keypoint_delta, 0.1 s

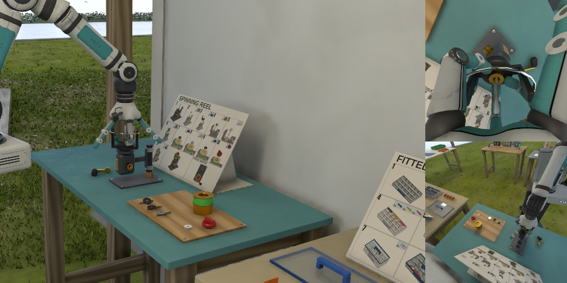R -277 519 1848, 1 100 0, -43 0 90, 31, tips 0 -24 133, 111 -36 130, 13 19 133, -14 19 133, -111 -36 131. Camera 655, 1 26 97, 100 -4 0

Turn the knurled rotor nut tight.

R500500500511500514488500487t500501500i501500500m500500500r500499500l499499500
